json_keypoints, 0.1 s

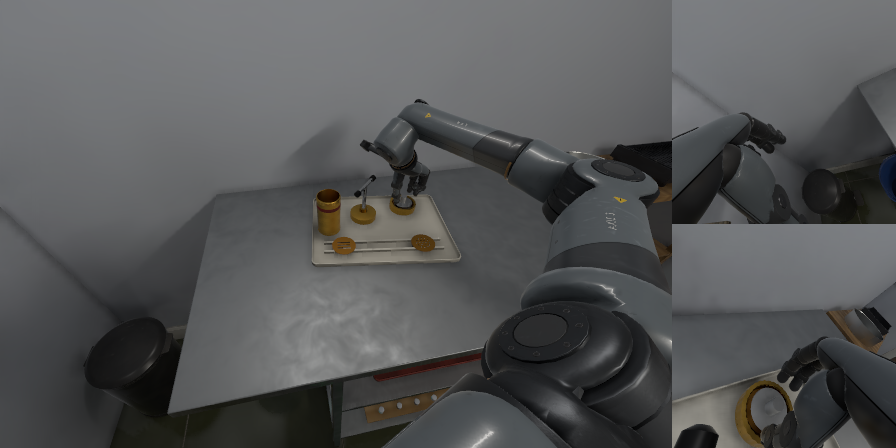R 553 -542 873, -1 0 -100, 14 -99 -1, 52, tips 17 13 123, 27 81 125, 6 82 124, -13 40 66. L 571 205 1127, 0 0 -100, -100 0 0, 96, tips 17 13 122, 29 -106 123, 6 -107 125, -18 -107 121. Base. Head -32 42. Camera 121 -44 1331, 63 -39 -67, -53 -85 0
{"right": {"points": [554.6, -542.0, 992.6, 548.2, -506.2, 872.8, 558.0, -577.0, 872.4], "thumb": [16.7, 13.4, 123.4], "index": [26.7, 81.0, 124.5], "middle": [5.6, 81.9, 124.2], "ring": [-13.1, 39.8, 66.2]}, "left": {"points": [570.7, 205.4, 1247.2, 512.6, 205.4, 1127.3, 628.6, 205.5, 1127.2], "thumb": [16.9, 12.6, 122.0], "index": [29.1, -106.0, 123.5], "middle": [5.6, -106.9, 124.6], "ring": [-18.0, -107.0, 121.0]}, "base": [0.0, 0.0, 0.000], "head": [-0.554, 0.738]}

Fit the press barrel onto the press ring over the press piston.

{"right": {"points": [555.3, -541.3, 1030.3, 547.2, -493.3, 910.6, 560.3, -588.3, 910.1], "thumb": [16.7, 0.5, 123.4], "index": [28.2, 92.5, 124.4], "middle": [5.6, 93.1, 124.2], "ring": [-13.3, 39.9, 66.0]}, "left": {"points": [570.4, 205.7, 1247.3, 512.4, 205.7, 1127.3, 628.4, 205.7, 1127.3]}, "head": [-0.553, 0.738]}
